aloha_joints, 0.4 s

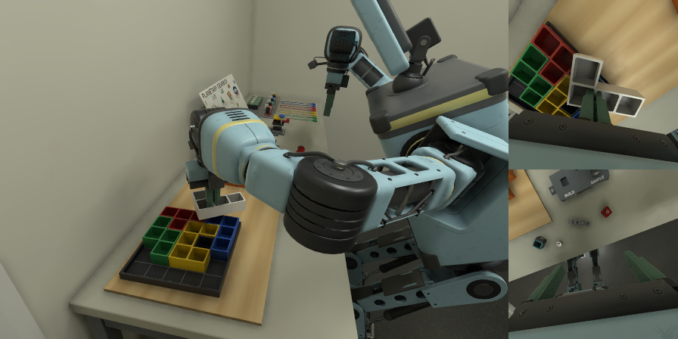R joints 152 43 -81 129 -55 98 -90, 330 -157 1039, 0 0 -100, 0 -100 0, 110. L joints 136 56 -101 97 98 -88 -7, 538 329 889, 0 -1 -100, -74 -67 1, 3. Torso joints 321. Base. Camera 297 796 1290, 25 -83 -49, -94 -32 6
[2.378, 0.972, -1.768, 1.699, 1.710, -1.540, -0.119, 0.02, 2.658, 0.757, -1.417, 2.251, -0.955, 1.709, -1.574, 1.00, 0.321, 0.000, 0.000, 0.000]

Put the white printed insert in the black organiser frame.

[2.357, 0.992, -1.770, 1.360, 1.700, -1.575, -0.822, 0.00, 2.659, 0.757, -1.416, 2.249, -0.953, 1.711, -1.574, 1.00, 0.320, 0.000, 0.000, 0.000]
